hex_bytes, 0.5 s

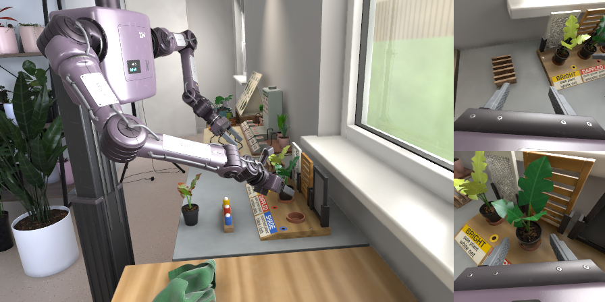R 157 449 982, 60 59 54, 68 -1 -74, 78. L 25 366 1312, 69 69 -21, -30 0 -96, 76. Base. Camera 522, -2 30 95, 100 5 0

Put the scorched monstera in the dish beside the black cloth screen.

6D38282A67627FB8714AE7FF8067FA8008008004F4800800800
